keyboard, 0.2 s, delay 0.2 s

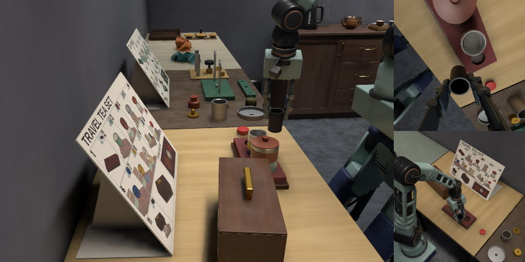R 232 375 923, 4 98 19, -99 0 17, 40. Base. Camera 518, 0 43 90, 100 0 0

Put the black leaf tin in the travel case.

> a23 f13 s6 k1 q4 x39
